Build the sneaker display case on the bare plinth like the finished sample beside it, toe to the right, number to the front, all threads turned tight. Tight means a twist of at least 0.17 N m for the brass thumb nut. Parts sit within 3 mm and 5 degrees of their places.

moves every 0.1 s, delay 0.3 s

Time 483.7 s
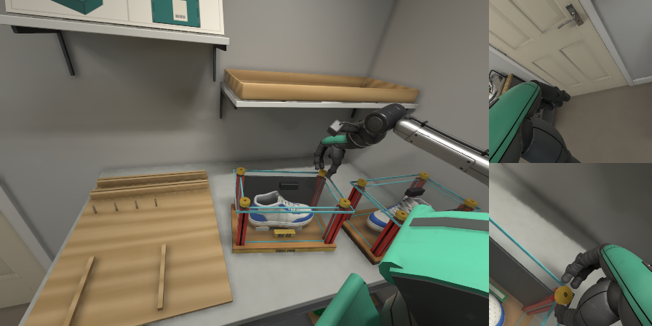C531 R567584378501600499466501594029t515524624i524568625m506569625r491540563l478540555e615547282 L358522230500600501566501425096t515512623i521394624m504394625r487393622l472396602e393540163 E458526

R500501500499445500500
R500502499500445500500
R501502500500444500500
R501502499500448499500
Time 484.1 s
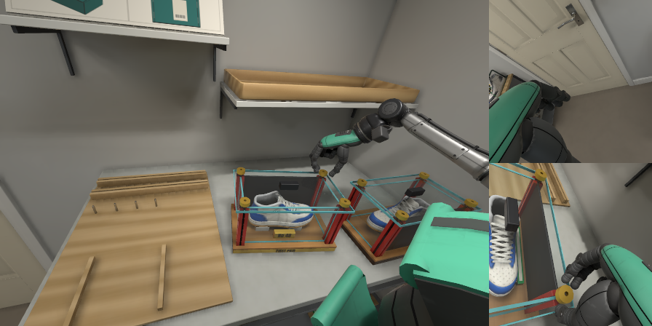C531 R567584378501600499410501544028t515525624i524568625m506568625r491540565l478539559e611550291 L358522230500600501566501425096t515512623i521394624m504394625r487393622l472396602e393540163 E458526

R500501499499466499500
R500500499499486499500
hold
R501500500500500500500
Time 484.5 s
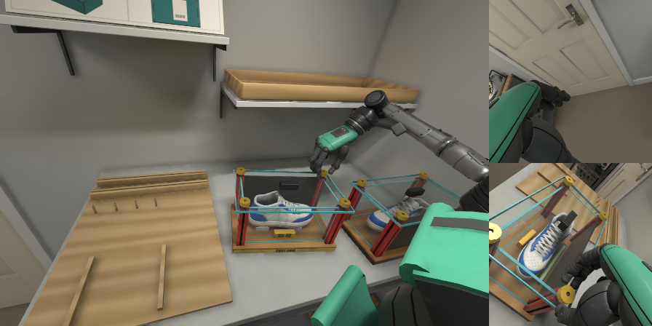C531 R568584378501600500404501471028t515525624i524568625m506568625r491540565l478539560e602546307 L358522230500600501566501425096t515512623i521394624m504394625r487393622l472396602e393540163 E458526

R501500500500500500500
hold
R499500501t500505500i500494500m500495500
R499501501500501500500t500510500i500490500m500490500
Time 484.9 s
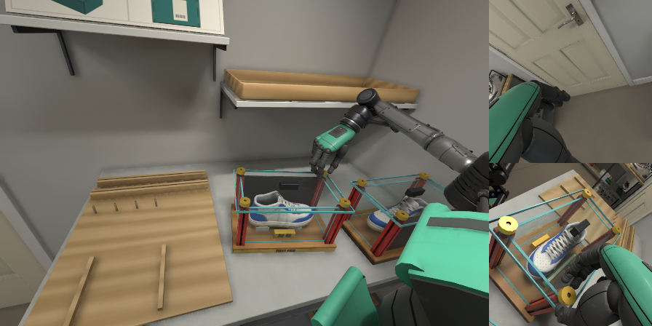C531 R568584377501600500409501460028t515525624i524568625m506568625r491540565l478539560e600545310 L358522230500600501566501425096t515512623i521394624m504394625r487393622l472396602e393540163 E458526

Rt500506499i499497499m500497499l501500499
R500500500500501500500t501514495i499494497m500494497r499501498l501501498
R500500500500504500500t502524491i498492496m499490495r500500497l501500497
R500500500500508500500t503525491i499490497m499488495
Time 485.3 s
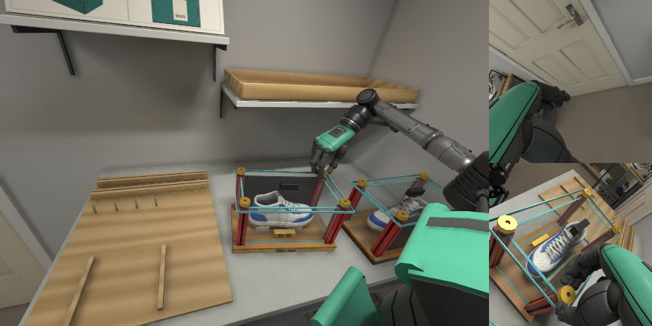C531 R568584378501600499408501460020t515529624i524564626m506565625r491540565l478539560e600545311 L358522230500600501566501425096t515512623i521394624m504394625r487393622l472396602e393540163 E458526

R500499500500520500500t502520493i499492498m499489496r500500497l501500497
R499500501500537500500t501515495i499494499m500491497r500500497e521511472
R499500501501551500500l501500498
R499500501501556501500r500500497l500500498
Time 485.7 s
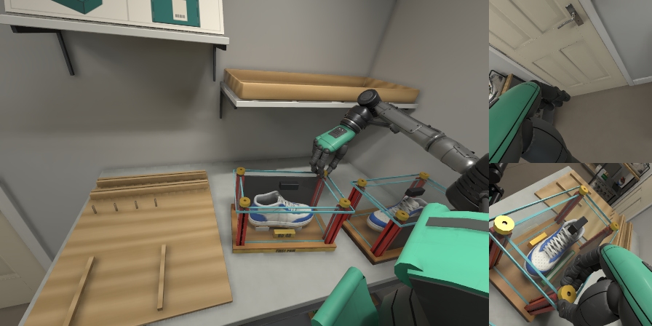C531 R568585378501600499406501465016t515532624i524561624m506564625r490540563l479539557e601545309 L358522230500600501566501425096t515512623i521394624m504394625r487393622l472396602e393540163 E458526

R500500501501557501500t500518493i499493497m499491496l500500498e521508457
R500500502501557501500t500517494r500501497l500500498
R500500502501556500500t501520493i498492497m499490496l500501498
R500500502500555500500t501523492m500489496e508492477
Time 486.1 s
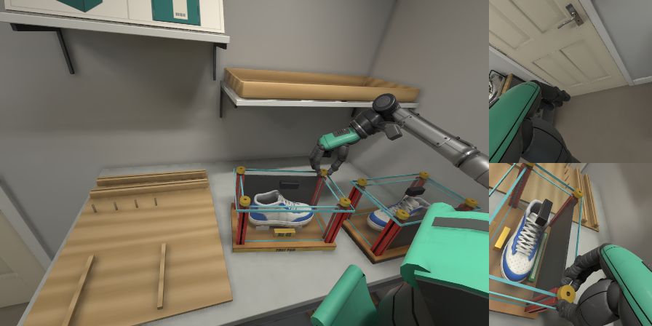C531 R567584378501600499403502525016t516532624i524562625m506564625r491540560l479539555e609548296 L358521230500600501566501425096t515512623i521394624m504394625r487393622l472396602e393540163 E458526

R500500502500555500500t501524491i498491497r499501499
R500500503501556501500l500501499
R500500503501556500500m500489495r499501499e497490512
R501500503500557500500
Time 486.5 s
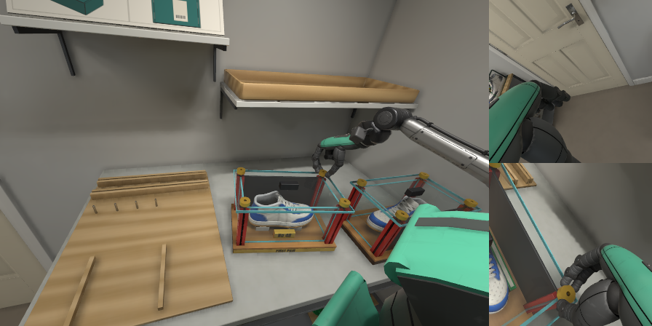C531 R567585378501600499447501585016t516532624i524561624m505563624r491541557l479540552e615548283 L358522230500600501566501425096t515512623i521394624m504394625r487393622l472396602e393540163 E458526

R501500503500557500500
R501500502500557500500r500502499l500501500
R501500502500548499500
R502500502499528499500
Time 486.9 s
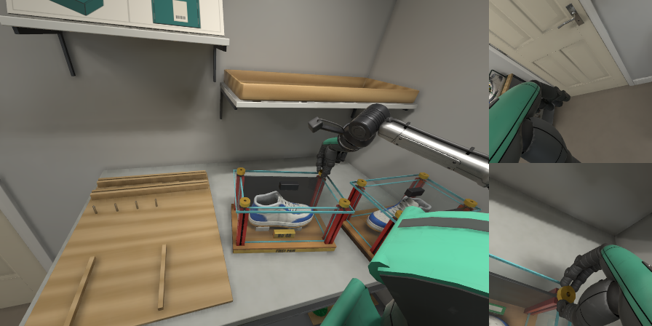C531 R567585378500600500521500598016t515531624i524561624m506563625r490542556l478541551e614544286 L358522230500600501566501425096t515512623i521394624m504394625r487393622l472396602e393540163 E458526

R502500501499510499500
hold
hold
R502499501499498500500t502520493i499495498m500491496e500504500
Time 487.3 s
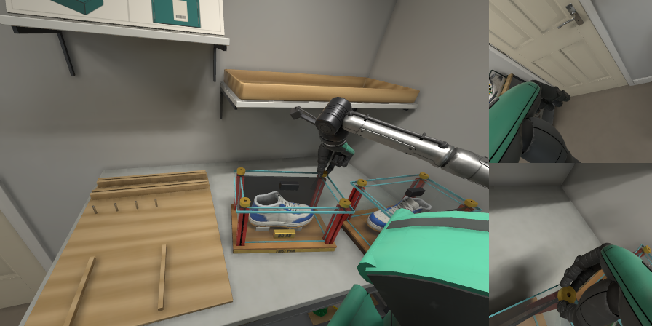C531 R567585378500600501573499568016t514531624i523560624m506563625r490543556l478542551e608543299 L358522230500600501566501425096t515512623i521394624m504394625r487393622l472396602e393540163 E458526

R502499501499495500500t501508498i500498500m500496499
R502498501499490500500t500499500i500501500m500501500
R502498500499482499500t500499500i500501500
R501498500499467499500t500499500i500502500m500502500
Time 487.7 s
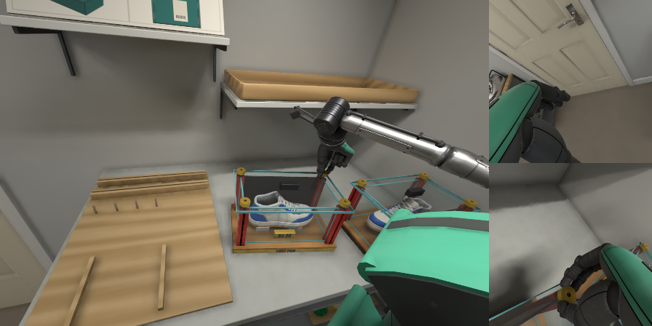C531 R567585379500600501574499567016t514531624i524560624m506563625r490543556l478542551e608543299 L358522230500600501566501425096t515512623i521394624m504394625r487393622l472396602e393540163 E458526

R501498499499454500500t499499499i500503500m500503500
R502498499499446500500t499498499i500503500m500503500e513506465
R502499499499445500500
R501500500499444500500r500499501l500500501e505509483
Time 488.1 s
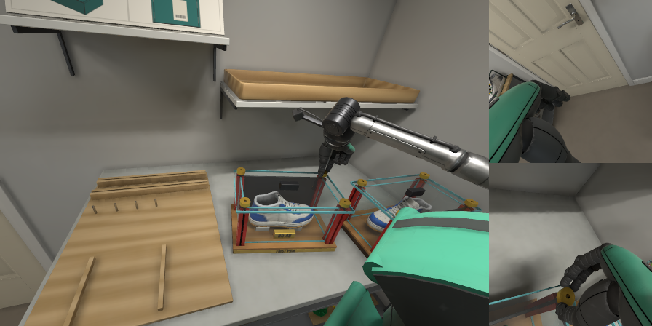C531 R567584379500600500555499584020t515528624i524561624m506564625r490543556l478542551e611543293 L358522230500600501566501425096t515512623i521394624m504394625r487393622l472396602e393540163 E458526

R501500500500444500500i500502501r500498504l501498503
R501500500500444501500t501499501i500503501m500501501r500499503l501497504e498511506
R501501499500445501500i500503501r500498506l500499504
R500500500499444501500i500502500r500499504l500499502
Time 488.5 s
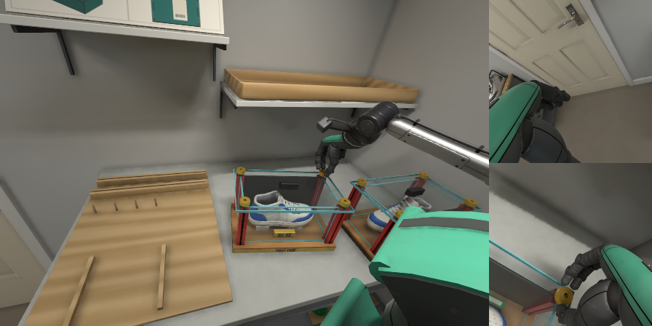C531 R567584378501600499484501599025t514526624i524564624m506567625r490543556l478542551e615545283 L358522230500600501566501425096t515512623i521394624m504394625r487393622l472396602e393540163 E458526

R500501500499444500500r500500504l500500502e486503536
R500501500500444500500i500501500r500500503
R500502499500445500500l501500502
R501501499500445500500r500500502
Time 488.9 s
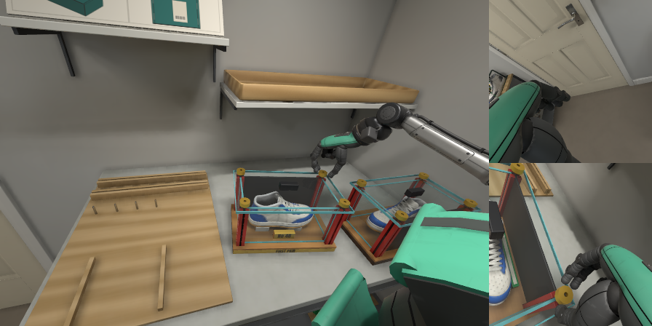C531 R567584378501600499420501560028t515525624i524567625m506568626r490541562l478540556e613549288 L358522230500600501566501425096t515512623i521394624m504394625r487393622l472396602e393540163 E458526

R501501499499448500500r500500502l500500502
R500501500499466500500l500500502
Rr500499501
R501500499500498499500
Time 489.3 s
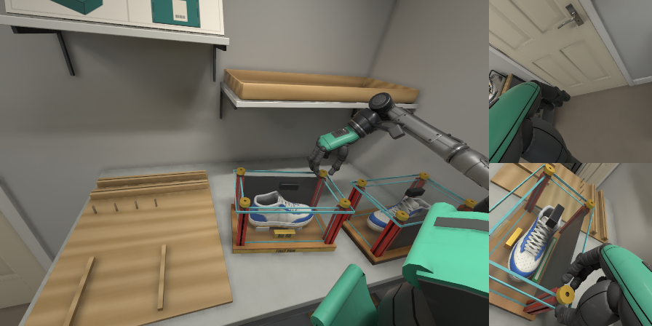C531 R567584378501600500401501489029t515525625i524568625m506568626r490541565l479539558e605547304 L358522230500600501566501425096t515512623i521394624m504394625r487393622l472396602e393540163 E458526

hold
hold
Rt500506500i500495500m500494500
R500499500500501499500t500511500i500490500
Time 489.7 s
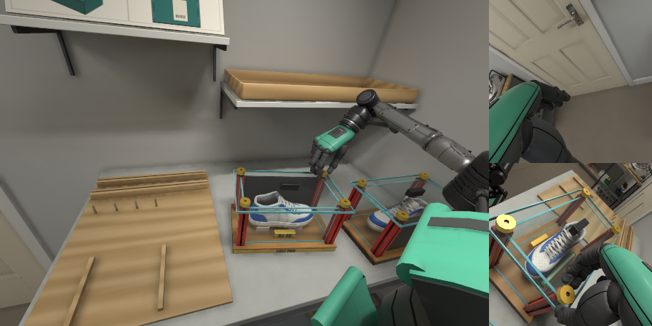C531 R567585378501600499408500460029t515525625i524568625m506568626r490540566l478539560e600545311 L358522230500600501566501425096t515512623i521394624m504394625r487393622l472396602e393540163 E458526

Rt500506500i500493500m500494500
R500499499500502499500t500500499i500495500m500499499
R500500499500506500500t501510496i499497498m500494497r500500499l501500499
R501500500500513500500t502521493i498492497m499489495r500500497l501500497
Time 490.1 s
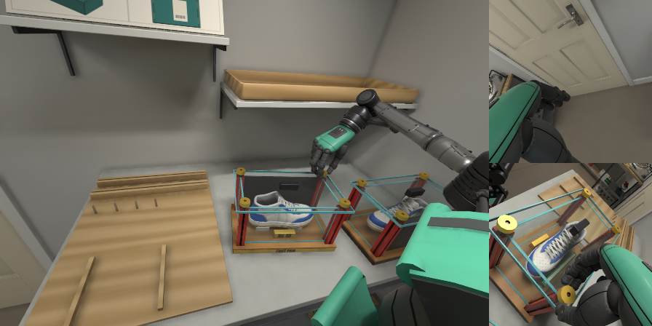C531 R568585378501600499408501460021t515529625i524564625m506565626r490540566l478539560e600545310 L358522230500600501566501425096t515512623i521394624m504394625r487393622l472396602e393540163 E458526

R501500500500529500500t503525491i498491496m499488495
R500499500501545500500t502519494i499492497m499490496r500500497e525511465
R500499500501554500500t502520493i498491497m500488495r500500497l500500498
R500499501501556501500t502522492i498489496m500487494r500500497l501500498
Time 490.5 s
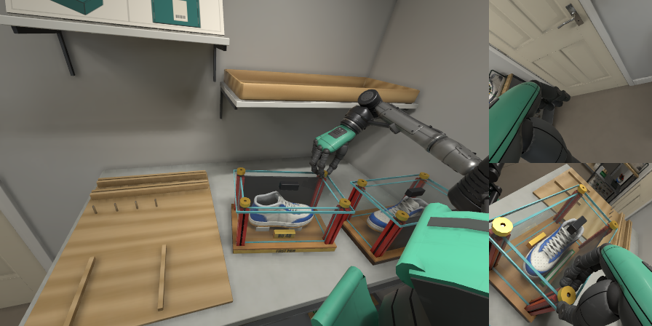C531 R568585377502600499405502468017t515530624i524561625m506564625r490540565l479539559e601545308 L358522230500600501566501425096t515512623i521394624m504394625r487393622l472396602e393540163 E458526

R500499502501557501500t502525491i498488496m500485494r500500497l501501498e518506459
R500499502502557500500m499486494r500500497l500501498
R501499502502556500500l500500498
R501499502502555500500r500501497l500500498e506488481
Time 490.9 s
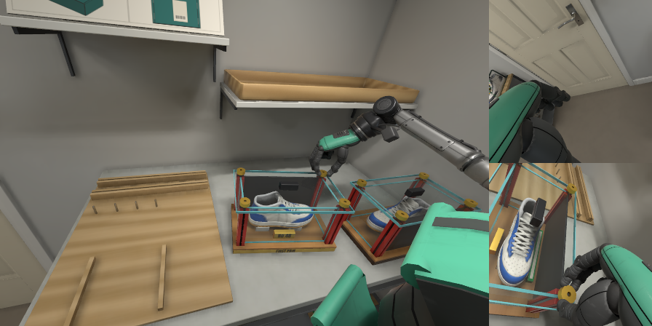C531 R567585378502600498406502533016t515532624i524561625m507564625r490540562l479540556e610549294 L358522230500600501566501425096t515512623i521394624m504394625r487393622l472396602e393540163 E458526

R502499502501554500500
R502500502501555500500e499491505
R503499502501556500500t505525490i497490496r499501499l500501499
R503499502501557499500
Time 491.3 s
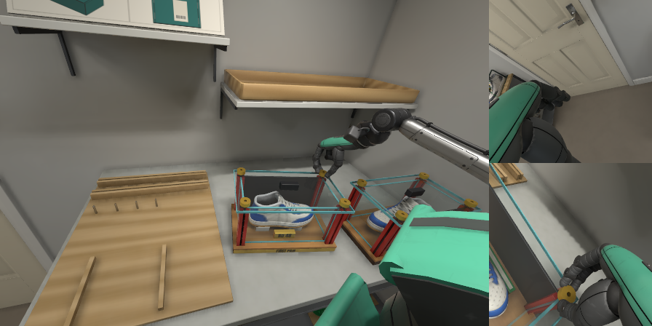C531 R567585378501600499455502589015t514532624i524560625m507564625r490540559l479540553e615547282 L358522230500600501566501425096t515512623i521394624m504394625r487393622l472396602e393540163 E458526

R504500501501557499500
R501500499500483500500t507525490m499484493r500501499l500501499e503503490 L501498500
hold
Rt508525490i499493497r500502499
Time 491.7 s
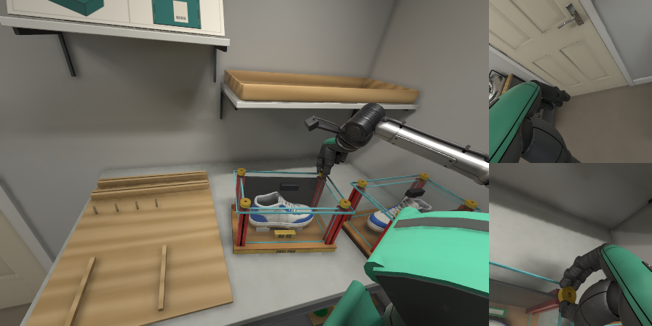C531 R566585378500600499528501596015t512532624i524559624m507564626r490541557l479541552e613543287 L358523230500600501566501425096t515512623i521394624m504394625r487393622l472396602e393540163 E458526

hold
Rt499524491i498488496m499486494
R500499500500499499500t499513496i499493498m499492497
R501498500500497499500t500501500i500499500m500499500r500499500
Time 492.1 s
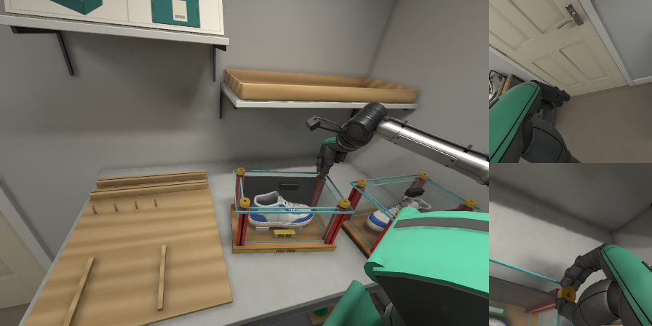C531 R566585378499600500514500599014t519533624i523561625m507563625r490542556l478542551e614544285 L358522230500600501566501425096t515512623i521394624m504394625r487393622l472396602e393540163 E458526

R502498500500493499500t500499500i500501500m500501500
R502497500500487499500t500499500i500502500m501502500
R502497500500479499500t499499500i500502500m500502500
R501498500500472500500t499498500i500503500m500503500
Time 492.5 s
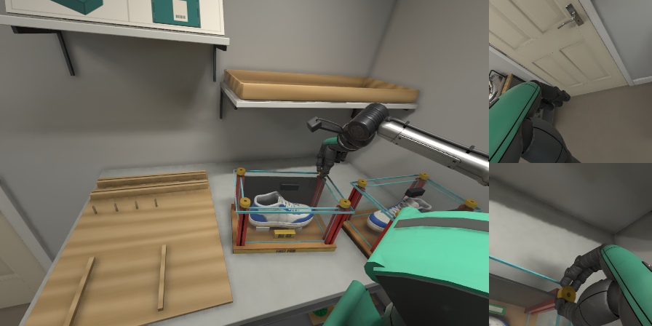C531 R567585378500600500512500599016t519532624i524561625m506563625r490543556l478542551e614544284 L358522230500600501566501425096t515512623i521394624m504394625r487393622l472396602e393540163 E458526

R501499500500467500500t499497499i500504500m500503500e502507494
R501501500500465500500i500502500
R500501500500470500500r500500501l500500501
R500502500500483500500t498498500r500499504l500498504 L500501500
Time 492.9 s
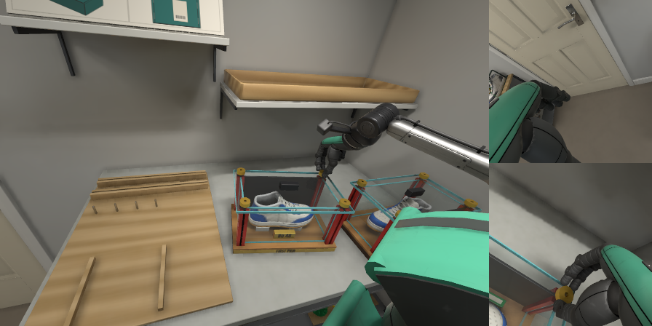C531 R567584378502600499486501599021t519529624i524565625m507566626r490542556l478542551e615544282 L358522230500600501566501425096t515512623i521394624m504394625r487393622l472396602e393540163 E458526

Rt497499501i500501500r500499503l500499503
Rt497499501m499500500r500499506l501498505
Rr500499505l500500503
Rr500500504l500500503
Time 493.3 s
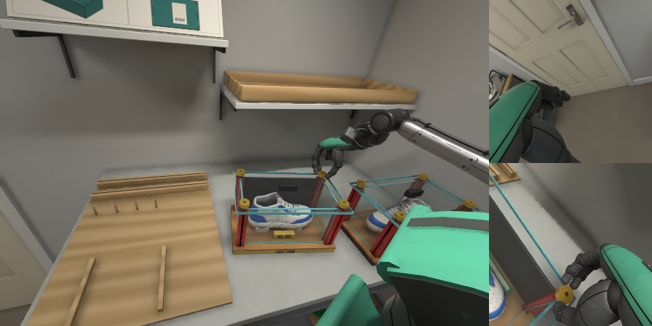C531 R567585378502600500450501586026t518527623i524567625m507568625r490542557l478542552e614547282 L358523230500600501566501425096t515512623i521394624m504394625r487393622l472396602e393540162 E458526

Rr500500502l500500502
R500500500499500501500t499505500i500496500m500495500r500500503l501499503
R500501500t499510500i500490500
R500501500499501502500t500505500m500495500
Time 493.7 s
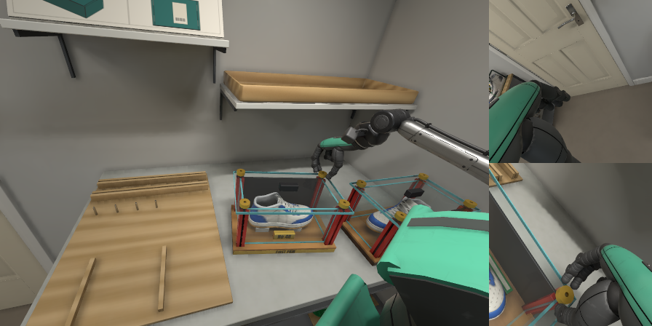C531 R567585378502600500449501586028t516526624i524568625m506568626r490540563l478540557e615547282 L358523230500600501566501425096t515512623i521394624m504394625r487393622l472396602e393540162 E458526

R500501500t500499500i500495500m500494500
R500501500500502500500t501507498i499499499m500497499
R500501500500502500500t502520494i498493497m500492496r500500497l500500498
R500501499500505500500t503531488i498489495m500488493
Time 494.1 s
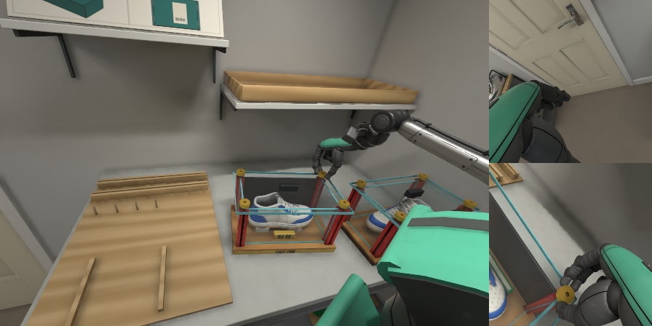C531 R567585378500600499450501586019t515529625i524562626m506564626r490540566l479539560e615547283 L358523230500600501566501425096t515512623i521394624m504394625r487393622l472396602e393540163 E458526

R500500500500509500500t503530488i498488496m499487494r500500497l501500497
R500500501500514500500t502523492i498491497m499489496r500500497l501501497
R500500501500518500500t503522492m499488495r500500497e500498499
R500500501500519500500t504525490i498490496m500487494r500500497l500500498
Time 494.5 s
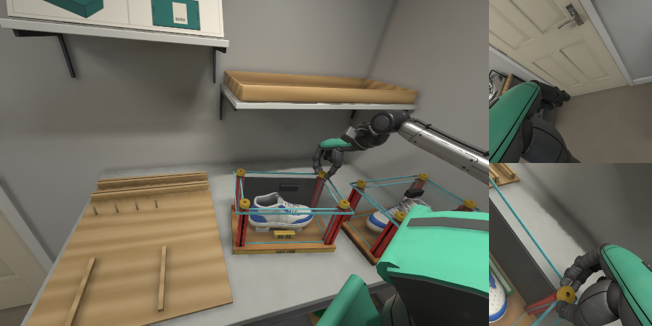C531 R567586378499600499453501588016t515531624i524561625m506563625r490540564l479539558e615547282 L358523230500600501566501425096t515512623i521394624m504394625r487393622l472396602e393540163 E458526

R501500501500518500500t506528489i498489496m500486494r500500497l500500498
R501500501500516500500t508530488i498488496m499484493l500500498
R501500501500515500500r500501497l500501498
R501500501500515499500t510529488l500501498
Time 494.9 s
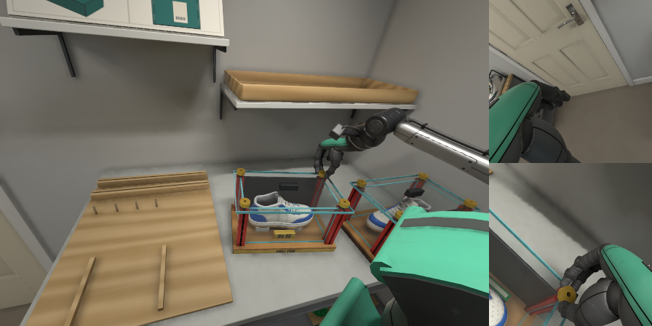C531 R567585378499600499473501596015t512532624i524560625m506564625r490540561l479540555e615545282 L358522230500600501566501425096t515512623i521394624m504394625r487393622l472396602e393540163 E458526

R501500501500515499500t511527489i497489496m500486494l500501498
R502500502500515500500t512526490i497490496r500501498
R502500502500515500500t513525490i497491496m500487494l500501499
R502500501500516500500r499501499
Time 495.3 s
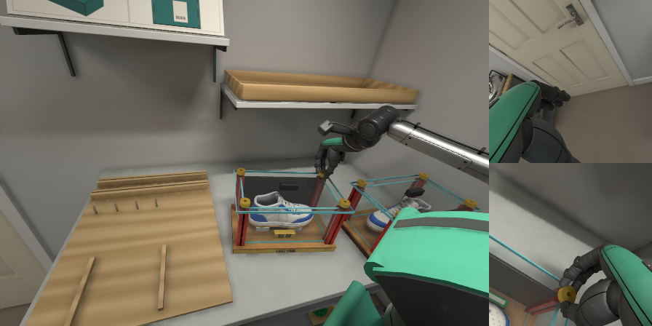C531 R567585378499600499494501600014t510533624i525559625m505563625r490541558l479541553e615544282 L358522230500600501566501425096t515512623i521394624m504394625r487393622l472396602e393540163 E458526

R502500501500516500500t514524491i497492497r499502499e497502509
R502500501500516500500
R503500501500516499500t515525491
R503500501499514499500t515525490
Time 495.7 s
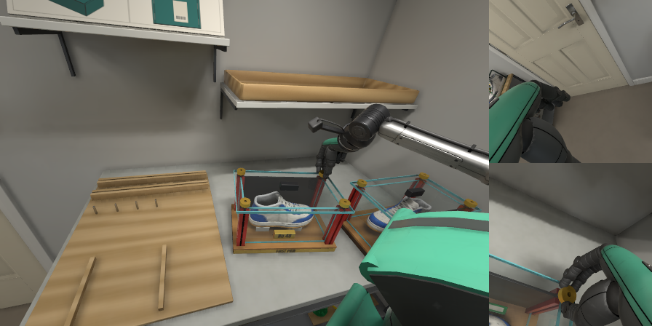C531 R567585378499600500514501599014t509532624i524559624m505563625r490542556l478542551e614542285 L358522230500600501566501425096t515512623i521394624m504394625r487393622l472396602e393540163 E458526

R503500501499511500500
R503500501500508500500
R503500500500506500500t516525490
R503500500500506500500
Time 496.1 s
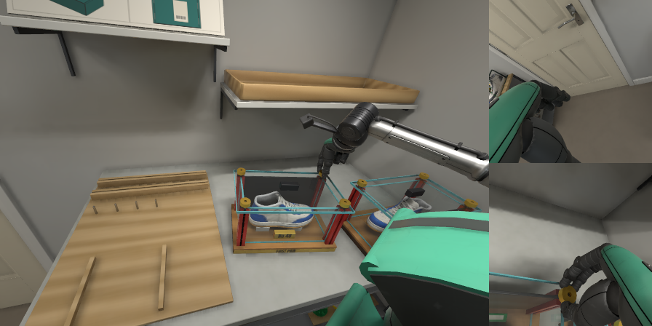C531 R567585378500600500533500594014t510532624i524559625m505563625r490543556l478542551e613543288 L358522230500600501566501425096t515512623i521394624m504394625r487393622l472396602e393540163 E458526

R503500501499506500500
R503500500499506499500t517526490i497491497
R503500500499506499500
R503500500500507500500
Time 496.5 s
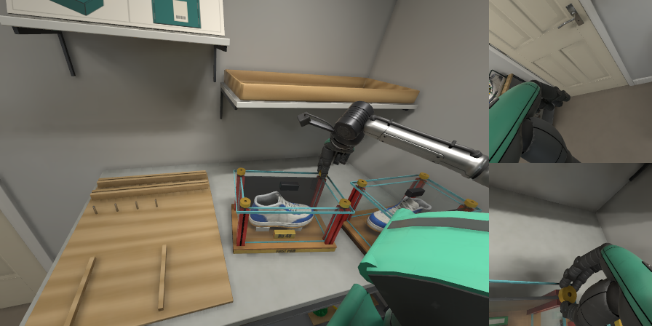C531 R567585378499600500541500591014t510532624i524559625m505564625r490543556l478542551e613542289 L358522230500600501566501425096t515512623i521394624m504394625r487393622l472396602e393540163 E458526

R503500500500507500500
R504500499500506500500t503521492i498490496m500483493
R503499497499505500500t490509497m501488496
R501499497499507500500t490506498i500492497
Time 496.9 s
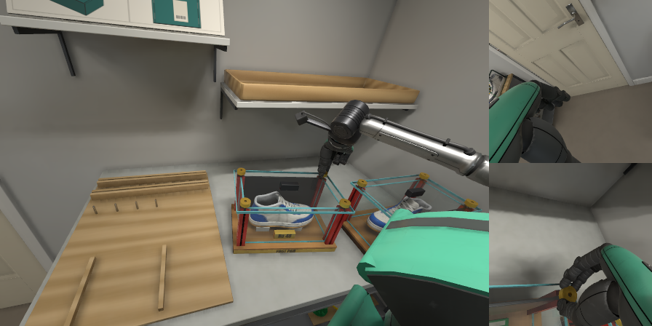C531 R566585378499600500547500588011t522536623i523558625m505564625r490543556l478542551e612542291 L358522230500600501566501425096t515512623i521394624m504394625r487393622l472396602e393540163 E458526

R500499496499511499500t490505498
R500500496499514500500t490504499i500493498m499492497
R500500496499514500500t490501500i499494498m499492497
R500500496499512500500t490499501i499495499m499493497
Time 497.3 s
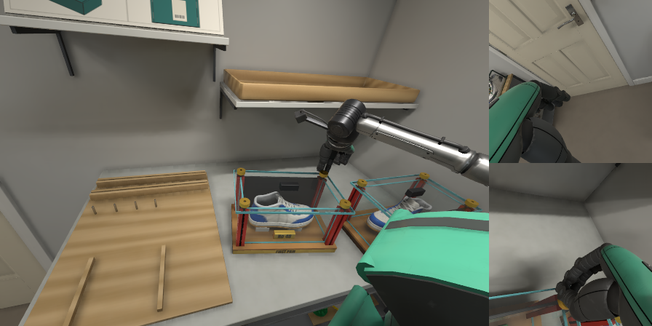C531 R567585379499600500554500584000t528549619i522557624m507558625r490543556l478542551e611542293 L358522230500600501566501425096t515512623i521394624m504394625r487393622l472396602e393540162 E458526

Rt490498501m500494497
Rt490497502i500496499m500494498
Rt490496502i500497499m500495498
Rt490495502i500498499
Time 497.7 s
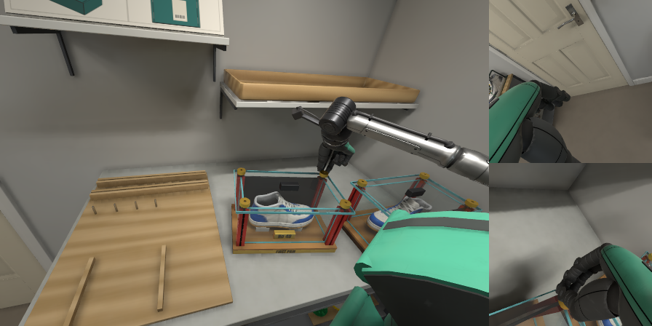C531 R567585379499600500569500573000t527548620i523557625m506560625r490543556l478542551e609542297 L358522230500600501566501425096t515512623i521394624m504394625r487393622l472396602e393540162 E458526

Rt489493502m499496498r500500501
R500497496t489492503i500498500r500499502l501499501
R500492495499500500500l501499502
R501488495t490495502i500498499m500495498
R501487496m500495498
R501490497t494497501m500497499
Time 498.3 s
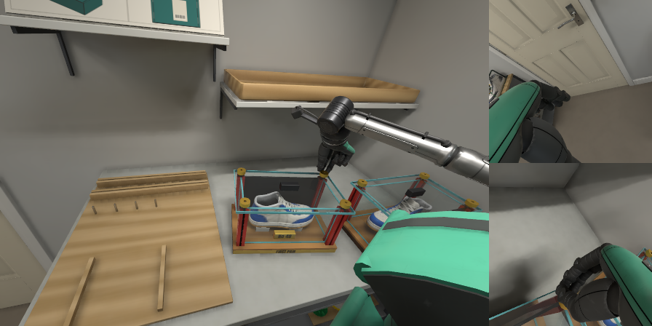C531 R567585379499600500570500571000t526547620i523557625m506560626r490543556l478542551e608542297 L358522230500600501566501425096t515512623i521394624m504394625r487393622l472396602e393540162 E458526

Rt498494502i500503501m500501501r500499505l500499504
hold
R499501501i500502501
Rr500500502l500500502
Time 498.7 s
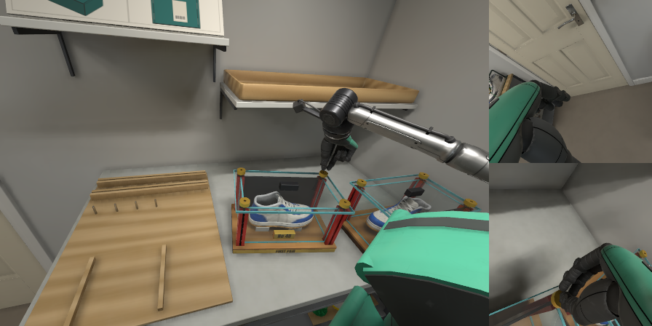C531 R567580378499600500570500571000t516542622i523555624m506556624r490542558l479541553e608542298 L358522230500600501566501425096t515512623i521394624m504394625r487393622l472396602e393540163 E458526

Rr500500502l500500502
Rt500499500i500501500m500501500r500500502
Rt500493500i500506500m500507500r500500502
R501500500t500488500i500512500m500512500l501500501
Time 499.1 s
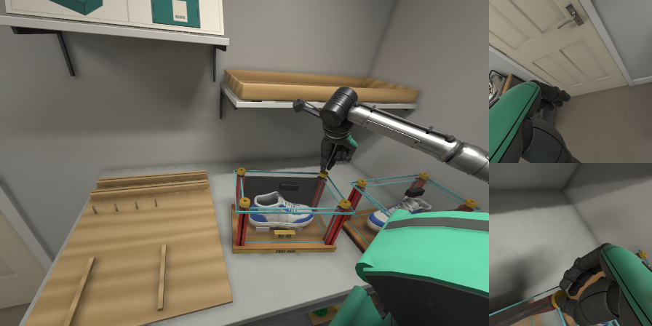C531 R567580378499600500570501571007t515536624i523558625m506557625r490541563l478540557e608542298 L358522230500600501566501425096t515512623i521394624m504394625r487393622l472396602e393540163 E458526

R501500499500490500500t500488500i500512500m500512500r500499501
R501500499500474500500r500499501
R501499499501462500500l500499501
R501499500501457500500
R500499500501456500500e509506474
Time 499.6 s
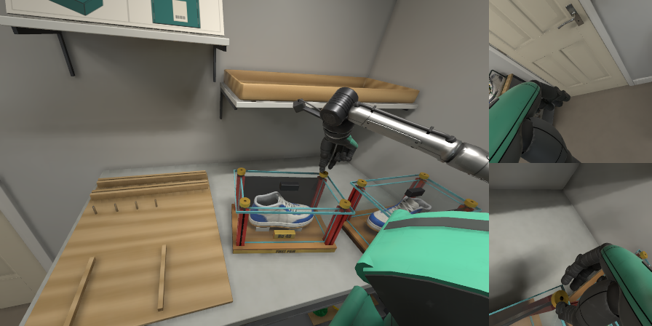C531 R567580378499600499567501574026t515527624i523568625m506568625r490541565l479540559e609542297 L358522230500600501566501425096t515512623i521394624m504394625r487393622l472396602e393540163 E458526

R500499500500457500500
R500500500500457501500
R500499500500457501500
R500499500501457501500e500511500
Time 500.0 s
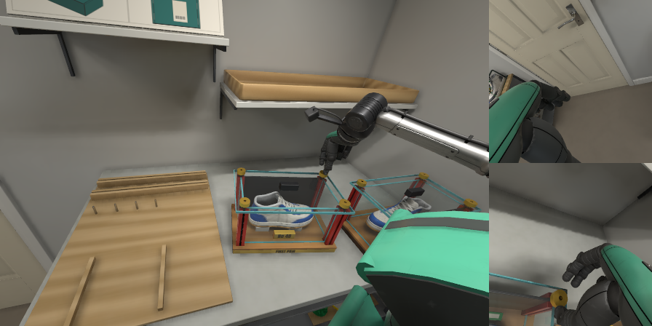C531 R567580378500600499518501598033t515523624i523571625m506571625r490540566l478539560e614542286 L358522230500600501566501425096t515512623i521394624m504394625r487393622l472396602e393540163 E458526

R500499500501457501500
R500500501501467501500
R500500501500483500500
hold
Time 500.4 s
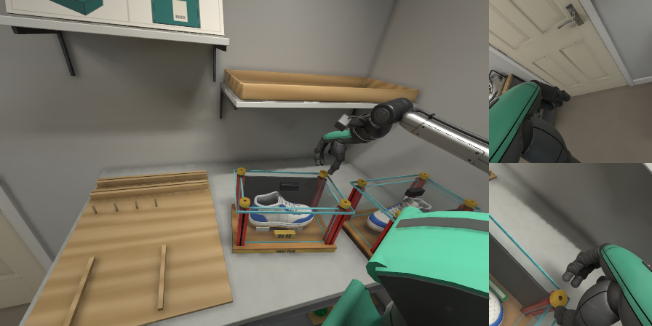C531 R567580378500600499460501592033t515523624i523571625m506571625r490540566l478539560e615545282 L358522230500600501566501425096t515512623i521394624m504394625r487393622l472396602e393540163 E458526

hold
hold
hold
R501501500t500501500
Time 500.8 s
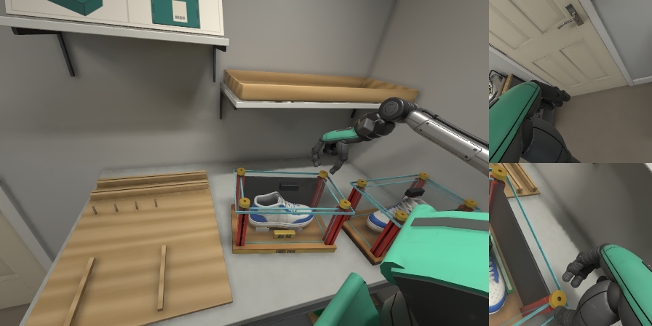C531 R567580378500600499435500576033t515523624i523571625m506571625r490540566l478539560e614547285 L358522230500600501566501425096t515512623i521394624m504394625r487393622l472396602e393540163 E458526

R501505499t500502500
R501510497501500499500t500507499i500497499m500497499r500500499l501500499
R501512498t500501500i501500500m500499500r500500501l501500500
R501512499t500505499i500497500m500497500r500500499l500500499
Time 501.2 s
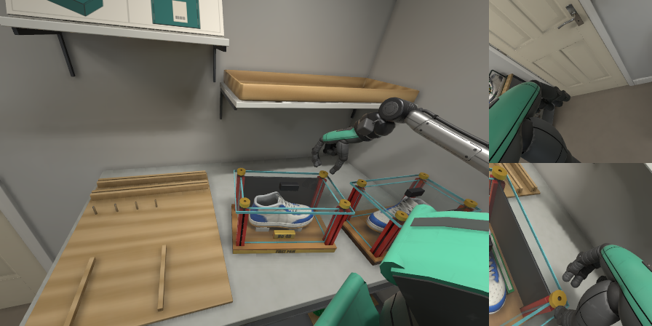C531 R567581378500600499435501576033t515523624i523571625m506571625r490540566l478539560e614547285 L358522230500600501566501425096t515512623i521394624m504394625r487393622l472396602e393540163 E458526

Rt500497501i500500501m500500501r500500501l500500501
R500503500t500501500m500499500r500500499l500501500
Rt500497501r500500501l501500500
Ri500499500
